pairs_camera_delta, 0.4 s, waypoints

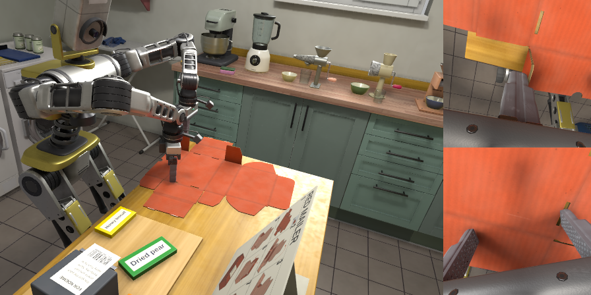R -174 79 1172, -9 88 47, 19 48 -86, 100. L -143 -54 1316, -12 90 42, -30 37 -88, 0. Base. Camera 648, 10 -88 -47

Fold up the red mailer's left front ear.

R: position x=-2 y=+11 z=+6 rotation rx=+0.0 ry=-0.1 rz=+0.2 grip=+1 | L: position x=-15 y=+47 z=-23 rotation rx=-14.4 ry=-3.4 rz=+3.6 grip=+1 | base forward=+0 left=+0 turn_left=+0.0
